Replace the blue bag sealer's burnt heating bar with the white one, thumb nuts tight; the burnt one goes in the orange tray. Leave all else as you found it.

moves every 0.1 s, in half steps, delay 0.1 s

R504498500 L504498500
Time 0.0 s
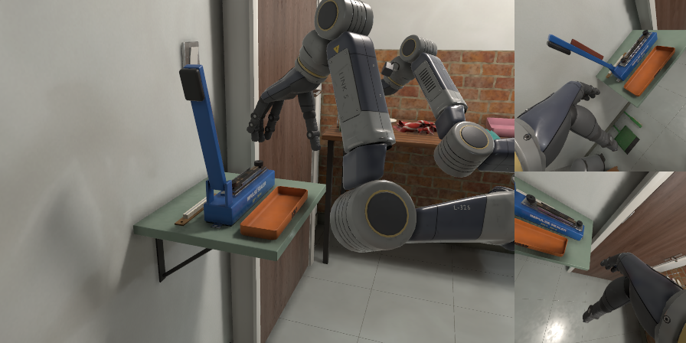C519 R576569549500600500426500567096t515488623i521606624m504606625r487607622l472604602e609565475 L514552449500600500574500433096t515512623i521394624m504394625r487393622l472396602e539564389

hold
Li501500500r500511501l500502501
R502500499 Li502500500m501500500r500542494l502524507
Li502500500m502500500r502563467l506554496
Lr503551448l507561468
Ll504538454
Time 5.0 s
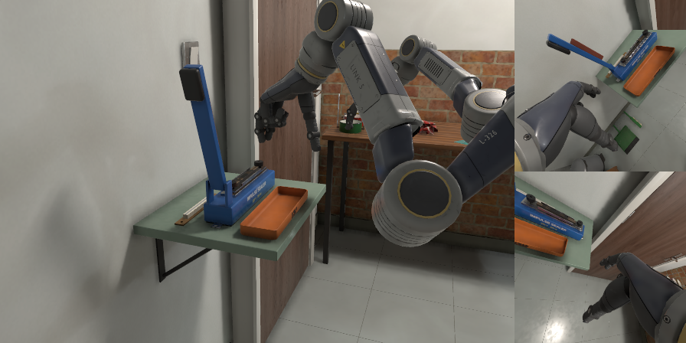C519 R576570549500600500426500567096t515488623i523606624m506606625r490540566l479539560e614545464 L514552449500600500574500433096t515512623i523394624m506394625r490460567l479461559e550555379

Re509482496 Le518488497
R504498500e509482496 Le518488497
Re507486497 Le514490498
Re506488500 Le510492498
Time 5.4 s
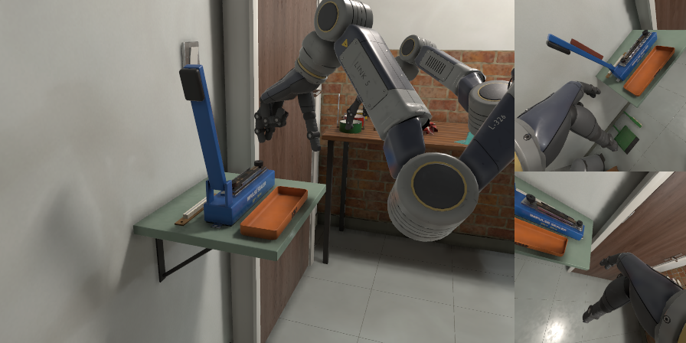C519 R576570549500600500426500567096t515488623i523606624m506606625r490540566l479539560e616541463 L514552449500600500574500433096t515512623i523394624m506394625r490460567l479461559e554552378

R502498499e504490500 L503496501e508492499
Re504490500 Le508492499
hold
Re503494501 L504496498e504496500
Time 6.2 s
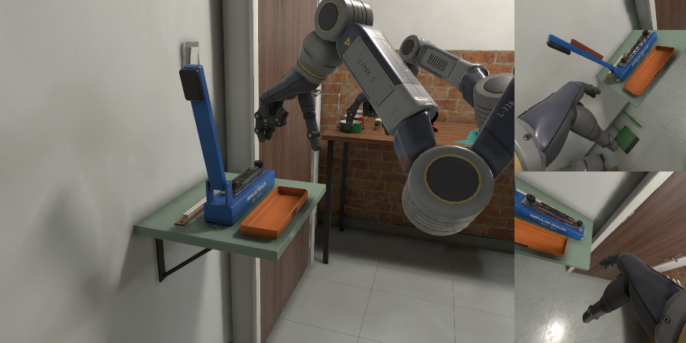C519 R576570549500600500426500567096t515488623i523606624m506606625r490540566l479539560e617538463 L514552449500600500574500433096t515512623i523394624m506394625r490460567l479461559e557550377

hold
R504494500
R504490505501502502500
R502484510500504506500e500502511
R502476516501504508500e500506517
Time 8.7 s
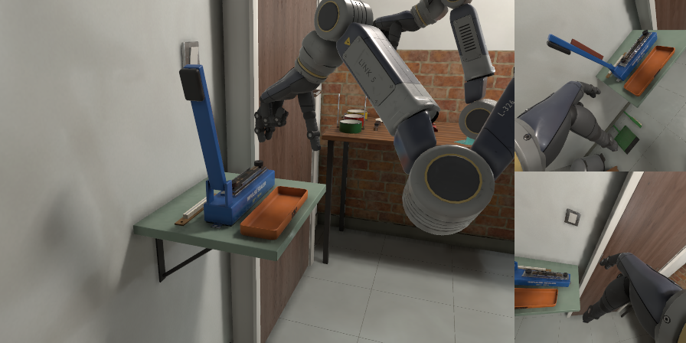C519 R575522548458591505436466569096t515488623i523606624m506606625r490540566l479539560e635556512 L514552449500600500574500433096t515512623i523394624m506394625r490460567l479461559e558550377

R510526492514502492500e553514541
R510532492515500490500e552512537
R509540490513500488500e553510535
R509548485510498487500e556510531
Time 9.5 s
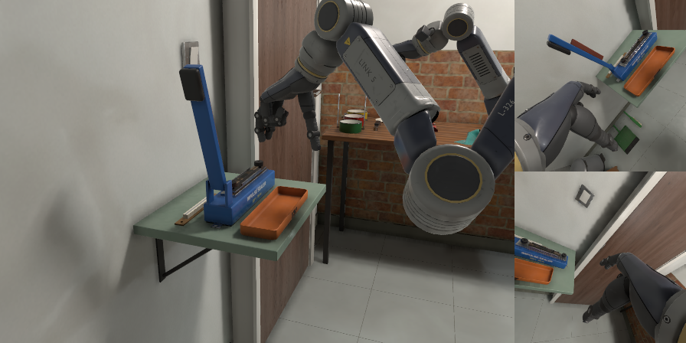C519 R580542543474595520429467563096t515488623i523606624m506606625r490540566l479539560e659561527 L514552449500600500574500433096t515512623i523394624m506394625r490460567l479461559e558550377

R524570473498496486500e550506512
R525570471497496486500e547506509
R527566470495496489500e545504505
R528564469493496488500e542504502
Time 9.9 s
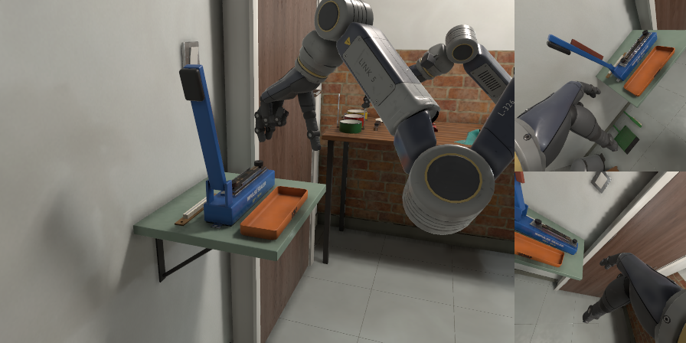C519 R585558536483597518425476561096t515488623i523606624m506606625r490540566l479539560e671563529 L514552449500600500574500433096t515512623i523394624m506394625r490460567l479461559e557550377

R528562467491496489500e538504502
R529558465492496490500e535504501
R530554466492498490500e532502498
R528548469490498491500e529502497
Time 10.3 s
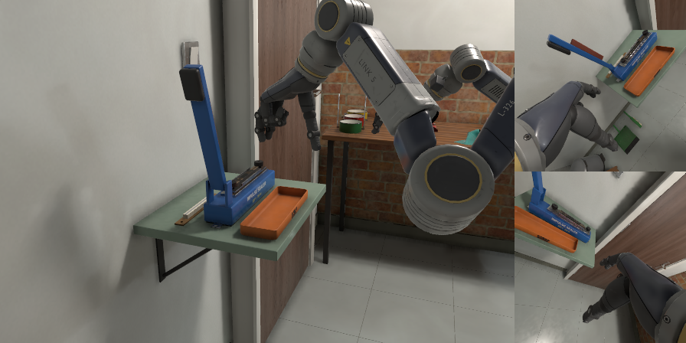C519 R591572529491599512421485560096t515488623i523606624m506606625r490540566l479539560e680564529 L514552449500600500574500433096t515512623i523394624m506394625r490460567l479461559e557550377

R527542470491498493500e525502498
R525538471491498493500e521502498
R521532472491498493500e518500497
R520526475493498494500e516500496
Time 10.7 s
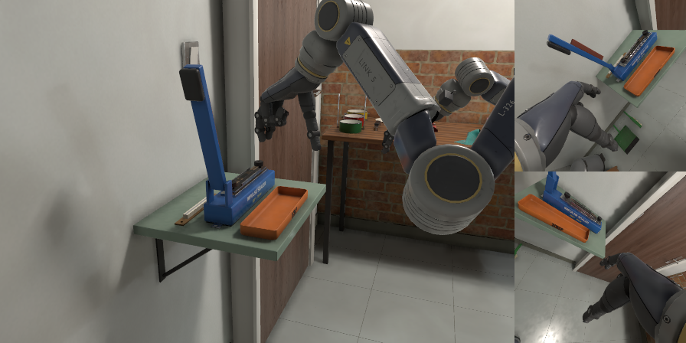C519 R596581522497600505420494560096t515488623i523606624m506606625r490540566l479539560e686565529 L514552449500600500574500433096t515512623i523394624m506394625r490460567l479461559e557550377

R518522480494498496500e514502497
R515518483e510502498
R511512489497500497500e506500500
R509506494e502500499
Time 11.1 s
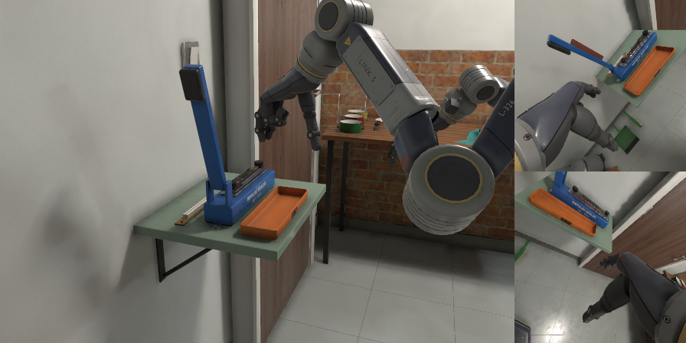C519 R600586517499600501419499559096t515488623i523606624m506606625r490540566l479539560e689565528 L514552449500600500574500433096t515512623i523394624m506394625r490460567l479461559e557550377

R505502496
hold
hold
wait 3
R504498500
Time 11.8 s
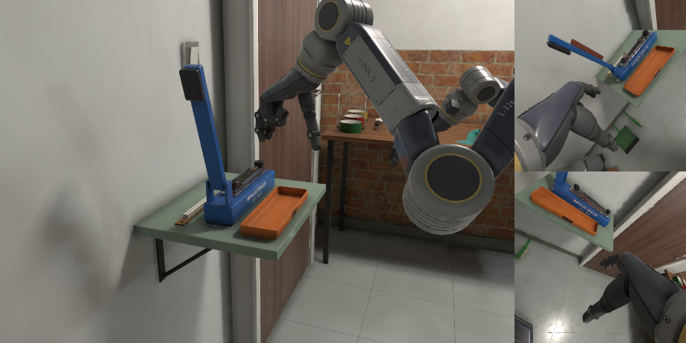C519 R600587517500600500419500559096t515488623i523606624m506606625r490540566l479539560e690566527 L514552449500600500574500433096t515512623i523394624m506394625r490460567l479461559e557550377

hold
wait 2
L503498501
L502494504501502502500
L502488510503502503500
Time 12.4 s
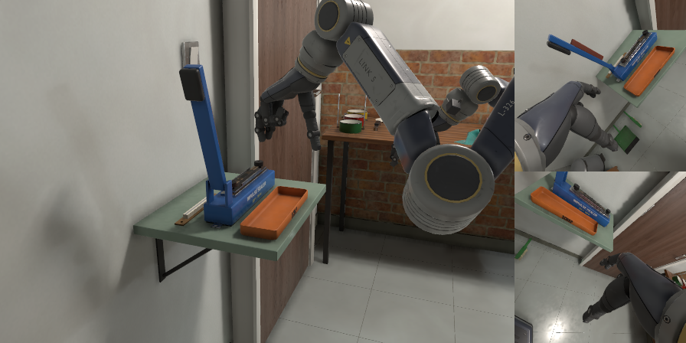C519 R600586517500600500419500559096t515488623i523606624m506606625r490540566l479539560e690566527 L514552449500600500574500433096t515512623i523394624m506394625r490460567l479461559e557550377

L500482517505504507500e497506519
L501474523507506508500e495508530
L501468530508506510500e492508533
L502462536511506511500e492508540
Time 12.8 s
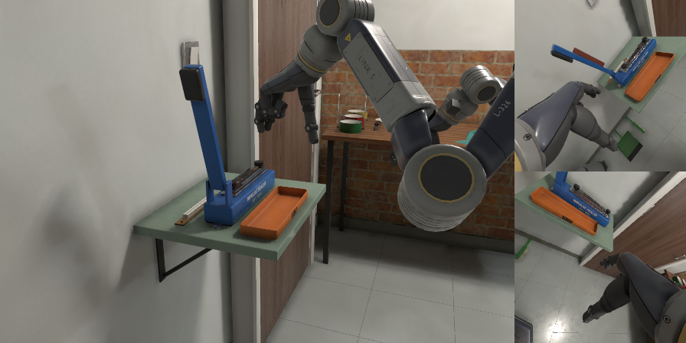C519 R600586517500600500419500559096t515488623i523606624m506606625r490540566l479539560e690565527 L514548453496600504572505431096t515512623i523394624m506394625r490460567l479461559e556551381

L503456540513508512500e493510546
L504452542514510514500e495510552
L505450543516510513500e497512557
L505448545518508512500e500512563
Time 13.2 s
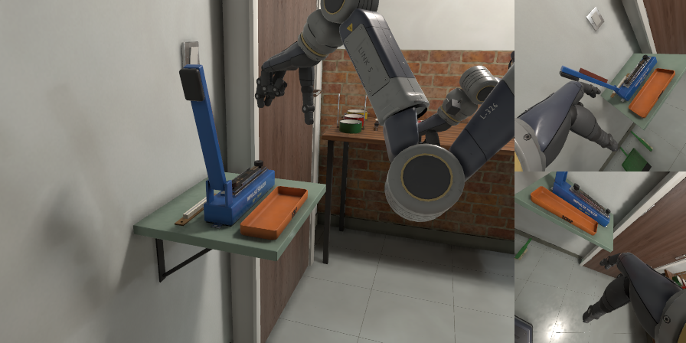C519 R600586517500600500419500559096t515488623i523606624m506606625r490540566l479539560e690565527 L513539462488598513566518427096t515512623i523394624m506394625r490460567l479461559e555553391

L507448545519508514500e504514568
L510448541521508513500e510514572
L512450540522506511500e515514574
L511456539521506509500e522512575
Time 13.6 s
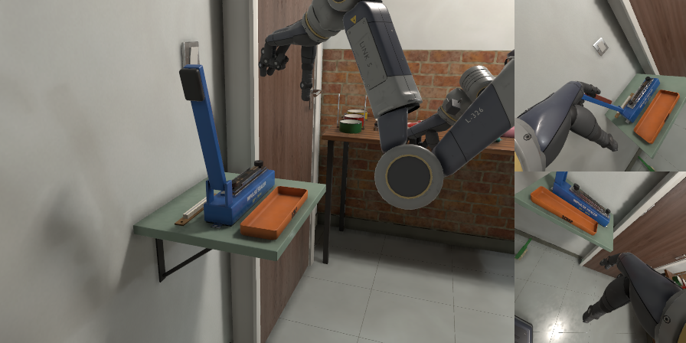C519 R600586517500600500419500559096t515488623i523606624m506606625r490540566l479539560e690566527 L514527473480594529559535427096t515512623i523394624m506394625r490460567l479461559e555555406

L512464534519506505500e529512577
L513472531519504503500e536514578
L512482530518502501500e542514576
L513494527515502500500e549512573
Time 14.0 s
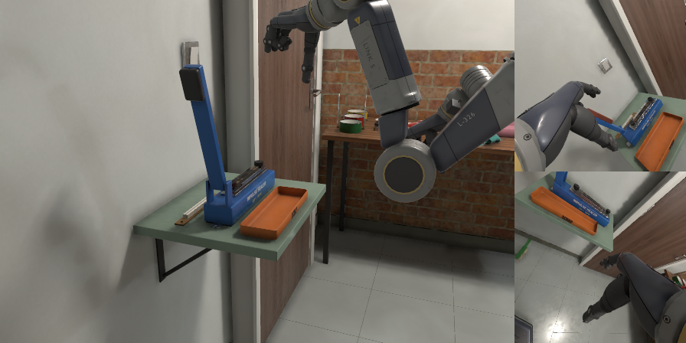C519 R600586517500600500419500559096t515488623i523606624m506606625r490540566l479539560e690565527 L516518482477587543554548431096t515512623i523394624m506394625r490460567l479461559e561558423

L512506525511502500500e556510568
L514518524507502497500e561508564
L516530524503502497500e563508559
L520540522497504497500e567506553
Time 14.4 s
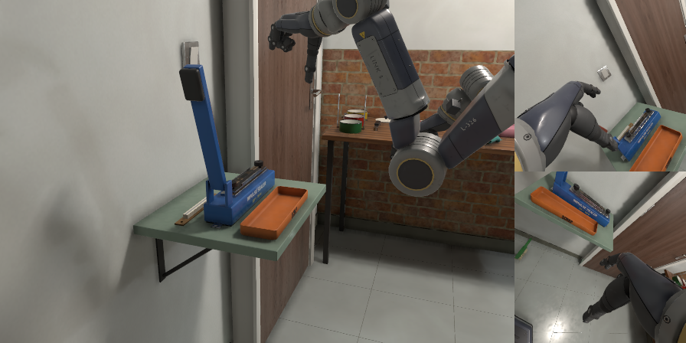C519 R600586517500600500419500559096t515488623i523606624m506606625r490540566l479539560e690565527 L518520488479583552554554435096t515512623i523394624m506394625r490460567l479461559e573561438

L524550523492504497500e569504548
L529560523490506497500e573504542
L534566521488508496500e574502534
L537572517483508496500e572500529
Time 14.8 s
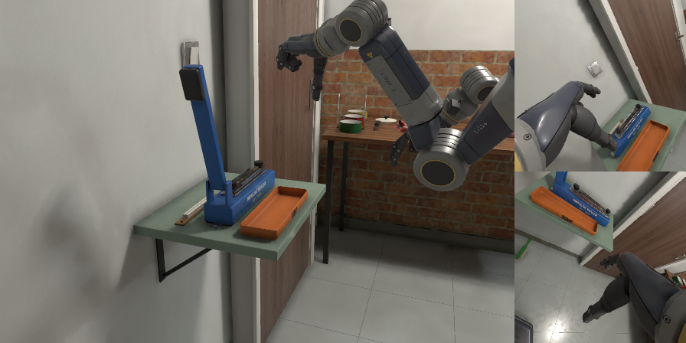C519 R601587517500600500419500559096t515488623i523606624m506606625r490540566l479539560e690566527 L523531494483586549553550431096t515512623i523394624m506394625r490460567l479461559e589562449

L542578513481508495500e571500521
L547580509479510496500e569500515
L550578506479512496500e567498510
L550578501479512496500e562498505
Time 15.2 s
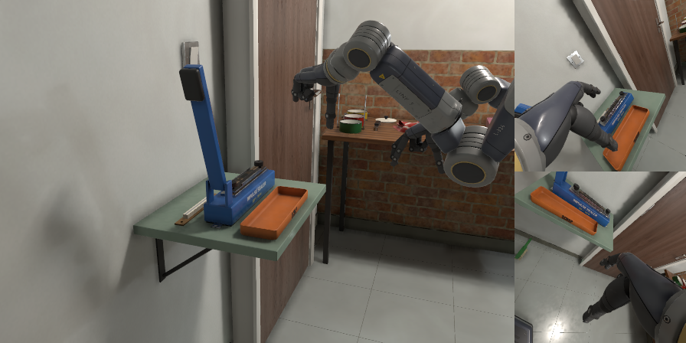C519 R601586517500600500419500559096t515488623i523606624m506606625r490540566l479539560e690566527 L533549497489592537549537421096t515512623i523394624m506394625r490460567l479461559e605562454

L550576497479512496500e558498500
L551572492479514496500e553498498
L549568489479514496500e548498496
L549562487480514498500e545500493
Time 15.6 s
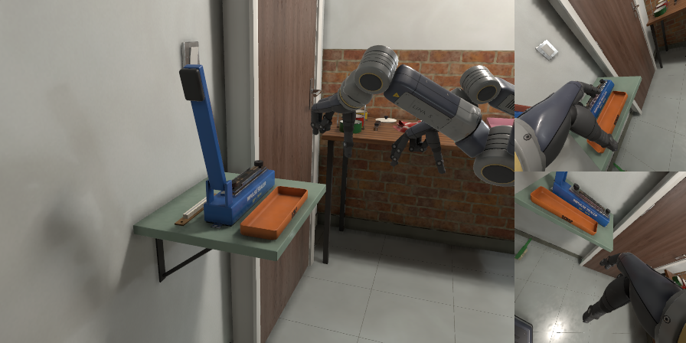C519 R601586517500600500419500559096t515488623i523606624m506606625r490540566l479539560e690565527 L544567496495597522542522412096t515512623i523394624m506394625r490460567l479461559e619562454

L543554485482512499500e540500492
L538548482484510498500e534498493
L534540484486510497500e527498493
L529532486488510498500e521498494
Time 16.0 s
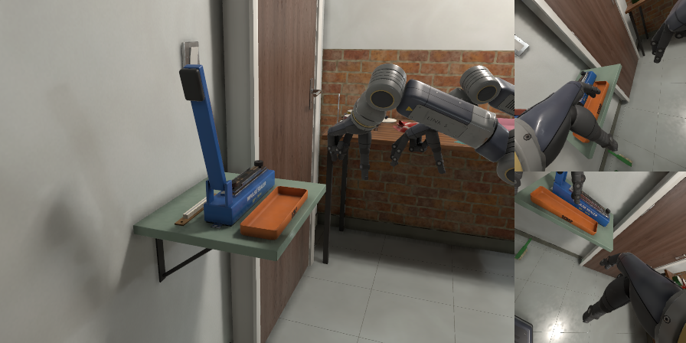C519 R601586517500600500419500559096t515488623i523606624m506606625r490540566l479539560e690566527 L554580493498600509533509406096t515512623i523394624m506394625r490460567l479461559e629562451

L521526487491508499500e515498494
L515518490493504499500e509498496
L510510492495502498500e506500500
L505504496e501500502
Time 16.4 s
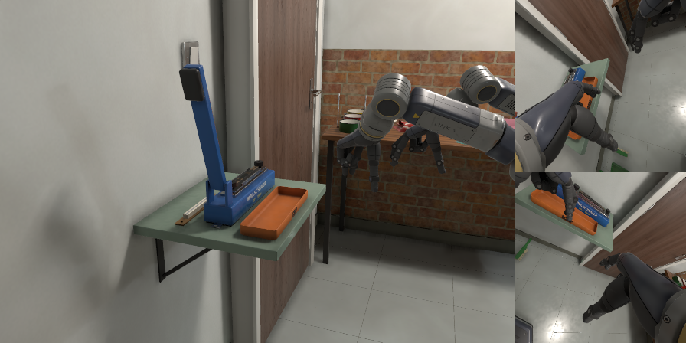C519 R601586517500600500419500559096t515488623i523606624m506606625r490540566l479539560e690565527 L559586490500600501528501404096t515512623i523394624m506394625r490460567l479461559e633562450

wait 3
L501498497
hold
L502496495
hold
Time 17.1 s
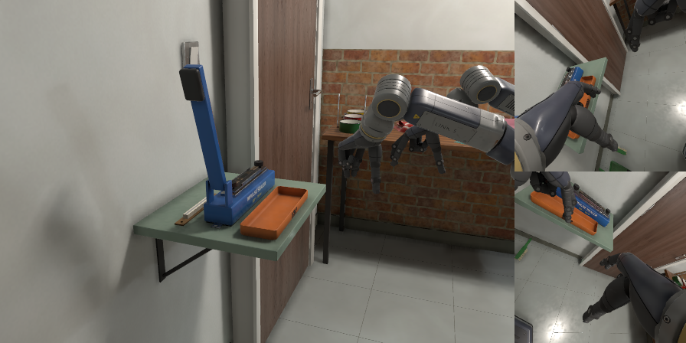C519 R601586517500600500419500559096t515488623i523606624m506606625r490540566l479539560e690566527 L560587490500600500527500404096t515512623i523394624m506394625r490460567l479461559e633562450

hold
hold
B502498502
B508494507
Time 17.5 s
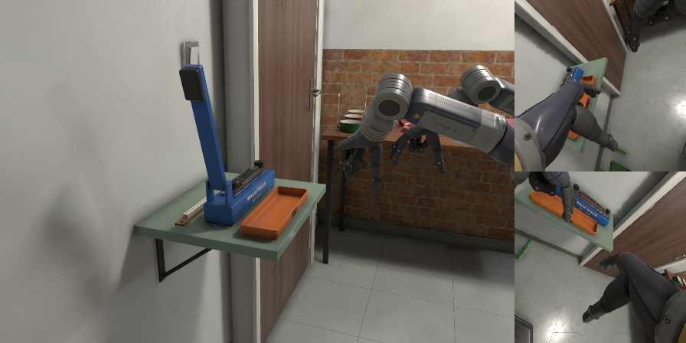C519 R601586517500600500419500559096t515488623i523606624m506606625r490540566l479539560e690566527 L560586490500600500527500404096t515512623i523394624m506394625r490460567l479461559e633562450

B515489513
B522485519
B528480525
B534475530
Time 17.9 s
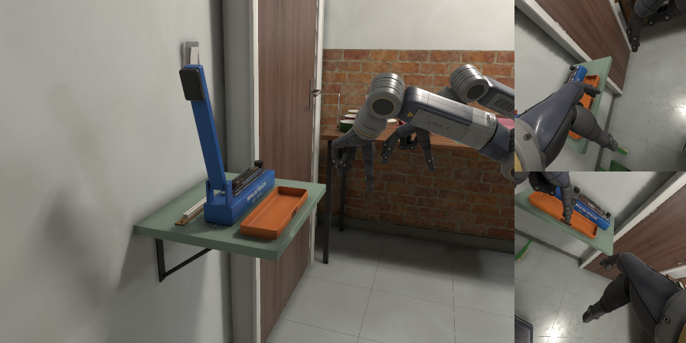C519 R595586523500600500417500555096t515488623i523606624m506606625r490540566l479539560e684566536 L555586493500600500532500405096t515512623i523394624m506394625r490460567l479461559e631562456

B539472535
B544469539
B548467542
B552465545
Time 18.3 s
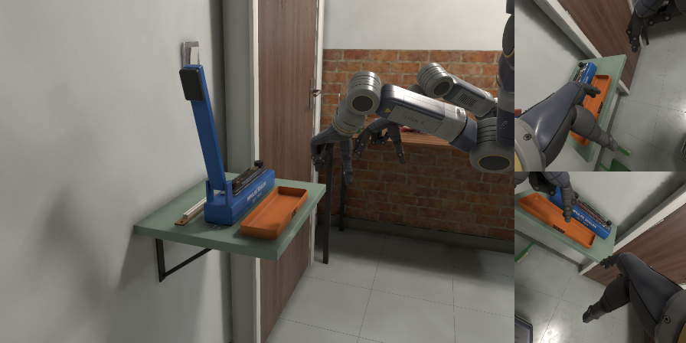C519 R579586537500600500411500545096t515488623i523606624m506606625r490540566l479539560e668566558 L543586503500600500543500409096t515512623i523394624m506394625r490460567l479461559e623562473

B554463547
B556462548
B556462549
B556462549
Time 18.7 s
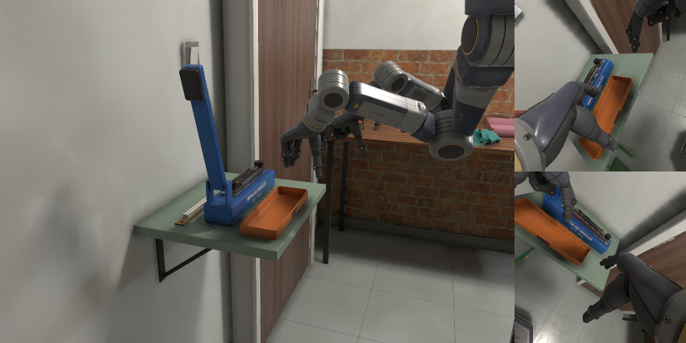C519 R556587552500600500405500532096t515488623i523606624m506606625r490540566l479539560e642566586 L526586513500600500555500417096t515512623i523394624m506394625r490460567l479461559e609562495

B554462548
B552464546
B549466543
B546469539
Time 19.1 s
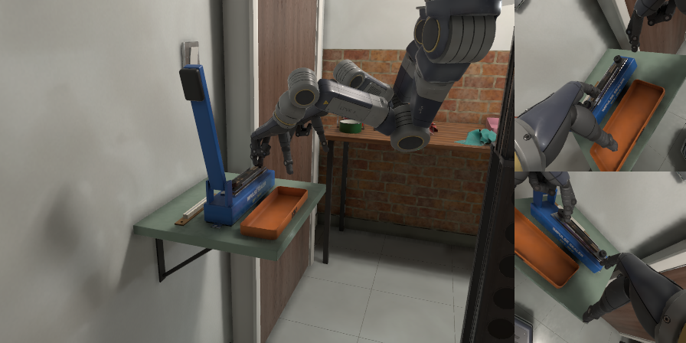C519 R532587564500600500402500517096t515488623i523606624m506606625r490540566l479539560e611566609 L507586521500600500567500426096t515512623i523394624m506394625r490460567l479461559e593562515

B541471536
B535475532
B530479526
L505498496 B524483520
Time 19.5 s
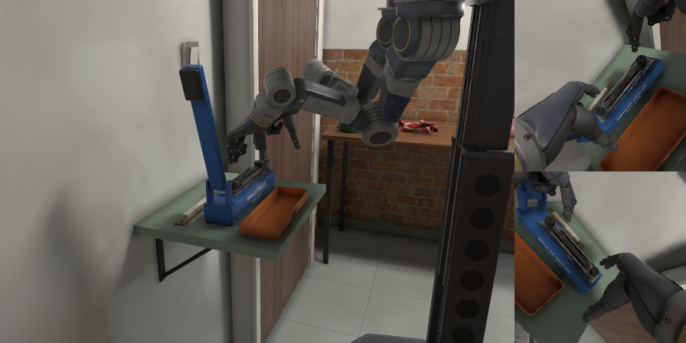C519 R512587569500600500400500507096t515488623i523606624m506606625r490540566l479539560e585566624 L493586524501600500575500433096t515512623i523394624m506394625r490460567l479461559e578562528

B517487515
B510493510
hold
hold
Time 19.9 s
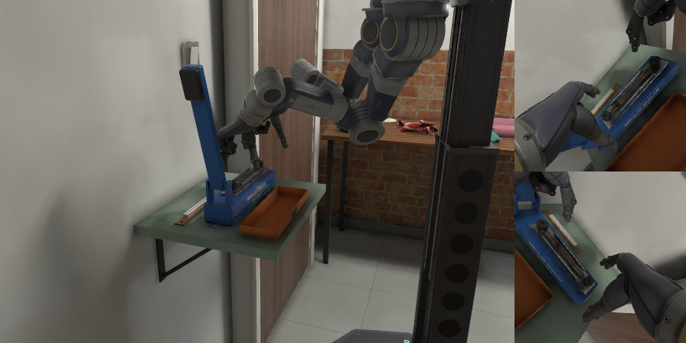C519 R505587571500600500400500503096t515488623i523606624m506606625r490540566l479539560e573566630 L487586525501600500577500437096t515512623i523394624m506394625r490460567l479461559e571562534

hold
hold
hold
hold
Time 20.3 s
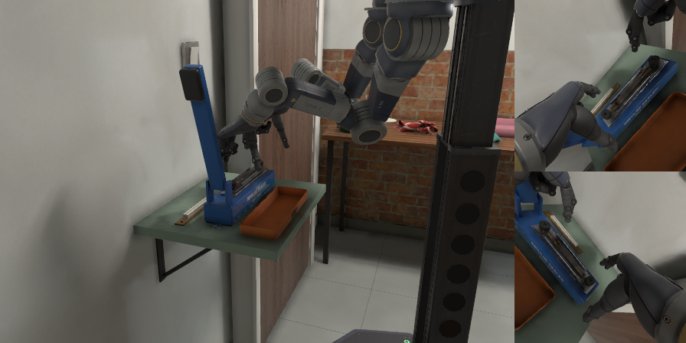C519 R506586570500600500400500503096t515488623i523606624m506606625r490540566l479539560e573566630 L488586524500600500577500437096t515512623i523394624m506394625r490460567l479461559e571562534

hold
hold
hold
hold
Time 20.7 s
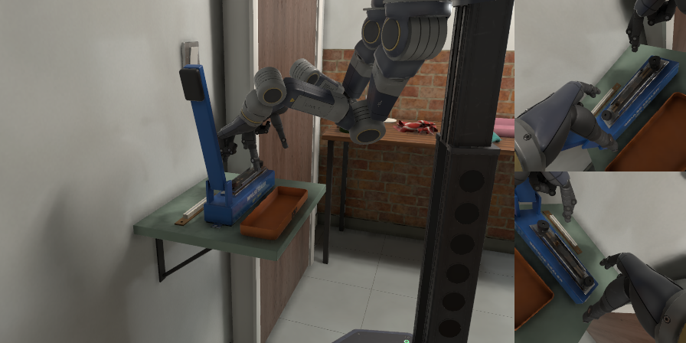C519 R505586571500600500400500503096t515488623i523606624m506606625r490540566l479539560e573566630 L488586525500600500577500437096t515512623i523394624m506394625r490460567l479461559e571562534

Rt500505501i500492501m500495500 Lt500495501i501508501m500505500
Rt500512501i500485501m500488500 Lt500488501i501515501m500512500
Ri501486501m500488500 Li500514501m500512500
Rt500513500i501489500m500488500 Lt500487500i500511500m500512500
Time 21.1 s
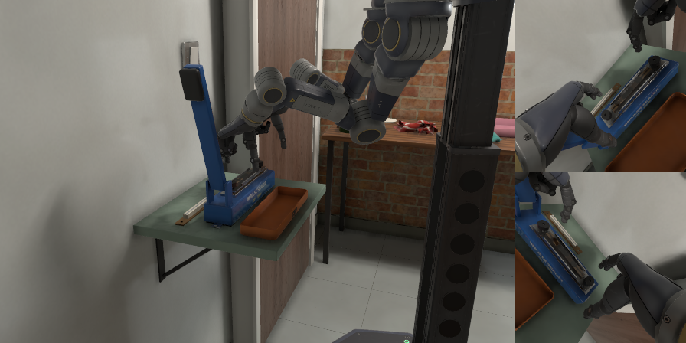C519 R505586571500600500400500503085t515496624i523594626m506598625r490540566l479539560e573566630 L488586525500600500577500437085t515504624i524406626m506402625r490460567l479461559e571562534

Rt500513500i500489500m500488500 Lt500487500i500511500m500512500
Rt500514500i500489500m500488500 Lt500486500i500511500m500512500
R502498499t500511500i500496500m500488500 L502498499t500489500i500504500m500512500
Rt500504500i500495500m500495500 Lt500496500i500505500m500505500
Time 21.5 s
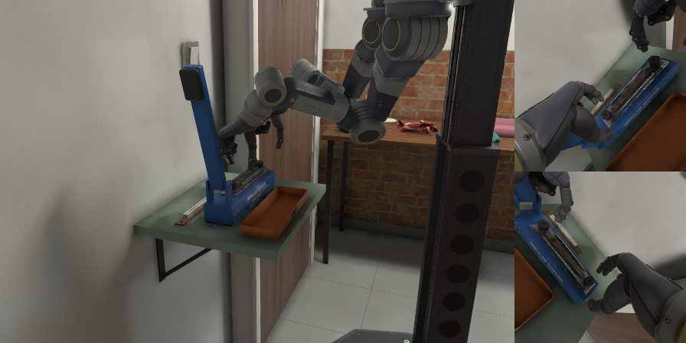C519 R505586571500600500400500503055t515512624i524581626m506583625r490540566l479539560e573566630 L488586525500600500577500437055t515488624i524419626m506417625r490460567l479461559e571562534

Rt500503500m500496500 Lt500497500m500504500
Rt500504500i500496500m500497500l500500499 Lt500496500i500504500m500503500r500500499
Rt501521496i499489498m500489497r500500497l500500498 Lt501479496i499511498m500511497r500500497l500499498
Rt500505499i500497499m500497499r500500499l500500499 Lt500495499i500503499m500503499r500500499l500499500
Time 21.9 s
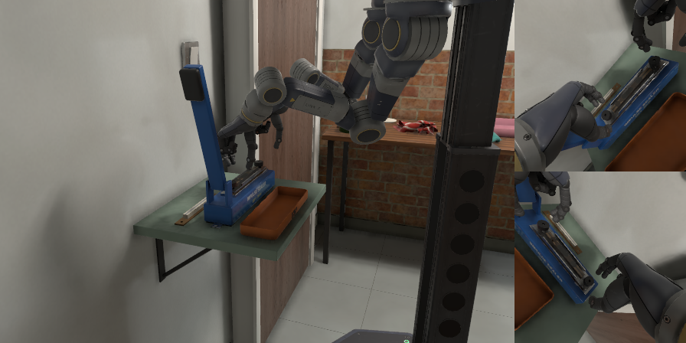C519 R505586571500600500400500503045t515517624i524577626m506577625r490540566l479539559e573566630 L488586525500600500577500437045t515483624i524423626m506423625r490460566l479461559e571562534

Rt500496500i500503500m500502500r500500501l500500501 Lt500504500i500497500m500498500l500500501
Rt499489502l500500501 Lt499511502r500500501
R503498497
R502498495i500501500 Li500499500
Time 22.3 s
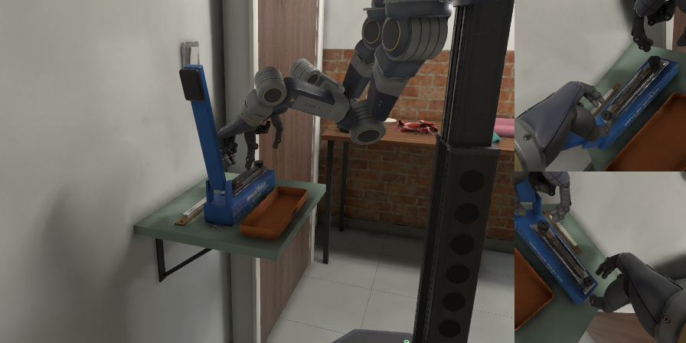C519 R505586571500600500400500503044t515518624i524577625m506577625r490540566l479539559e573566630 L488586525500600500577500437044t515482624i524423625m506424625r490460566l479461560e571562534

hold
hold
hold
R499502498500512500500t501505500i500499500m500499500r500500499 L492510497t501495499i500501500m500501500
R495506498500526500500t501515498i500494499m500494499r500501498l500500498 L481524495t501485498i500506499m500506499r500500498l500500498
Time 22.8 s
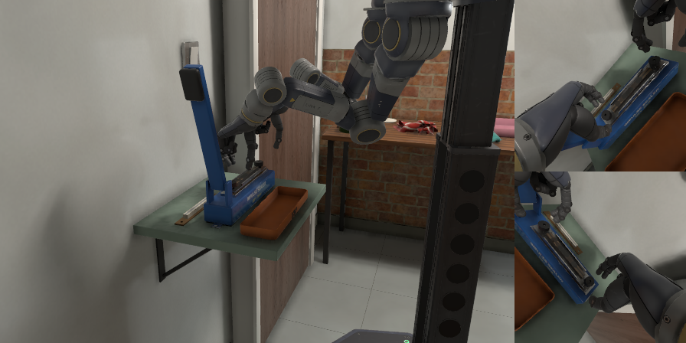C519 R505586570500600500400500503046t515516624i524577625m506577625r490540566l479539559e573566630 L488586525500600500577500437046t515484624i524423625m506423625r490460566l479461560e571562534

R490510496500546500500t501506499i500497500m500498500r500500499l501500500 L476540495500502500500t501494499i500503500m500502500r499500500l500500499
R485514495500568500500t500497500i500499500r500500501l500500501e455516443 L479550496t501485497i499508499m500507498r500500498l500499498
R484518493500580500500i500502501m500502501r500500501e445510434 L490544496t499508501i500498501m500498501r500500501l500500501
R484522493503580501500e447504433 L498530496
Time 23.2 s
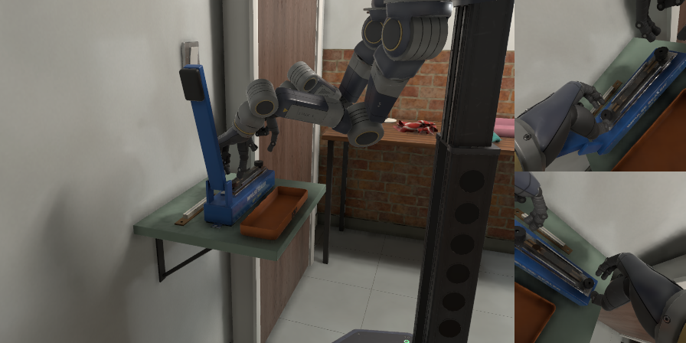C519 R503589570500600500407500537035t516524624i524574625m506574625r490540565l479539559e567569621 L483595524501600500577500436030t516473623i523427625m506427624r490460565l479461558e569564531

R491530495503560501500e467504451 L502516499t499511502
R495538498500538500500e491506471
R497534499500518500500e503506486
R502524499e507504497
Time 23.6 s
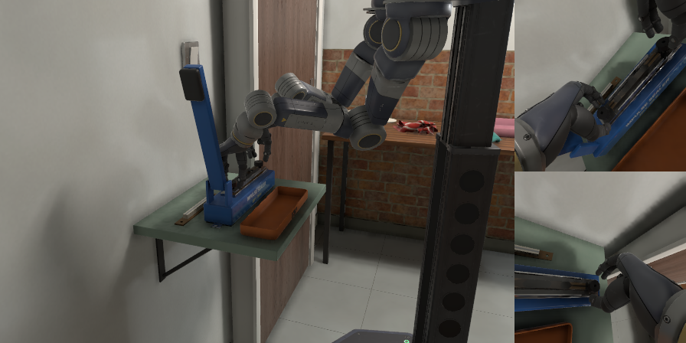C519 R500596569500600500434500575041t515519624i524575626m506575625r490540566l478539560e560570610 L482599524500600500577500436041t515481624i524425626m506425625r490460566l479461559e570565530

R504514498
hold
hold
hold
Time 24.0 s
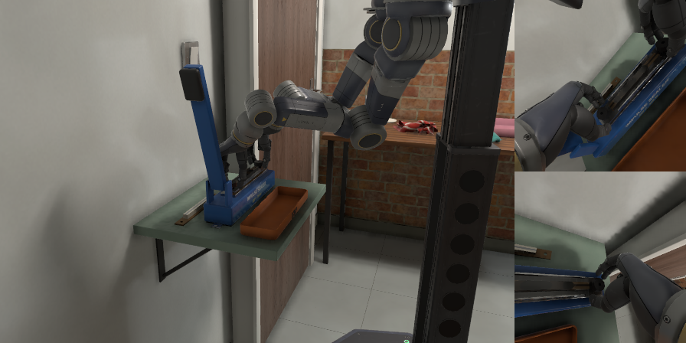C519 R500599569500600501436500577041t515519624i524575626m506575625r490540566l478539560e561571609 L482599524500600500577500436041t515481624i524425626m506425625r490460566l479461559e570565530

hold
Rt500509500i500491500m500492500 Lt500491500i500509500m500508500
Rt500512500i500487500m500488500 Lt500487500i500513500m500512500
R500498500498498501500t500512500i500487500m500488500 L502498499501498502500t500488500i500513500m500512500
Rt500510500i500493500 Lt500497500i500502500m500502500
R504500498500498500500t501508498i499494498m500495498l501500499 L504500498500498500500t502484495i499508497m500506497r500500499l500500499
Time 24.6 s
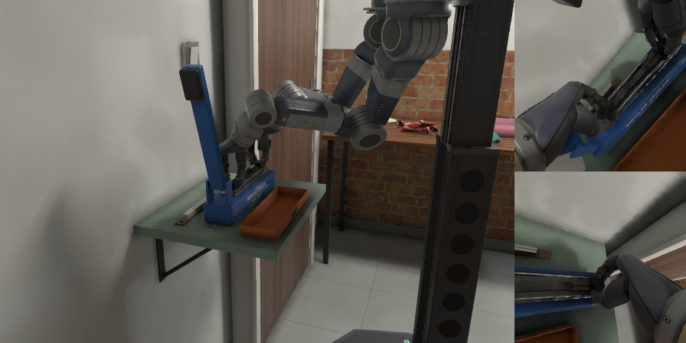C519 R500599569500600500435500576022t515528624i524565626m506566626r490540566l478539560e561571609 L482599524500600500577500436022t515472625i524435626m506435626r490460566l479461559e570565530

R504500498500490500500t503531486i497484493m499484492r500500498l501500498 Lt505462482i497519492m499517491r500500497l501500498
R502500499500452500500t507548470i496473487m499474485r500500497l501500497 L501500497500498500500t509448465i496530485m499527484l501500497
R502500499500414500500t506544474i496476489m499476487r500500497e554498564 L502498499500490500500t509449465r500500497
R500498500500398500500t504538480i498479491m501480490r500500497l501500497 L500496500498454501500t509449465i495532485m500527485r500500497l501500497e534484525
